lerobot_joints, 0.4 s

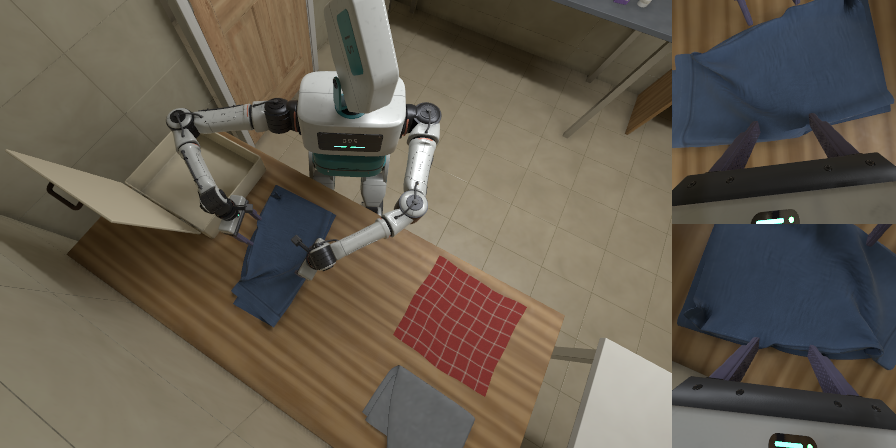R joints 101 83 -101 117 100 -82 -47, 376 -346 47, 3 20 -98, 99 -17 0, 90. L joints 88 -6 -86 54 -77 81 -57, 483 -139 51, -16 -31 -94, -90 43 1, 91. Torso joints 268. Base. Camera 714 0 1119, -33 -3 -94, -6 100 -1
{"right_j1.pos": 101.3, "right_j2.pos": 83.1, "right_j3.pos": -100.6, "right_j4.pos": 116.8, "right_j5.pos": 100.2, "right_j6.pos": -81.9, "right_j7.pos": -47.3, "right_grip.pos": 70, "left_j1.pos": 88.0, "left_j2.pos": -5.7, "left_j3.pos": -86.1, "left_j4.pos": 54.4, "left_j5.pos": -77.0, "left_j6.pos": 81.2, "left_j7.pos": -56.5, "left_grip.pos": 71, "t1.pos": 268.4, "forward.pos": 0.0, "left.pos": 0.0, "turn_left.pos": 0.0}

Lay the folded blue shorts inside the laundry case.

{"right_j1.pos": 101.3, "right_j2.pos": 83.1, "right_j3.pos": -100.6, "right_j4.pos": 116.8, "right_j5.pos": 100.2, "right_j6.pos": -81.9, "right_j7.pos": -47.3, "right_grip.pos": 70, "left_j1.pos": 87.9, "left_j2.pos": -6.1, "left_j3.pos": -86.1, "left_j4.pos": 53.7, "left_j5.pos": -77.0, "left_j6.pos": 81.5, "left_j7.pos": -58.2, "left_grip.pos": 71, "t1.pos": 268.4, "forward.pos": 0.0, "left.pos": 0.0, "turn_left.pos": 0.0}
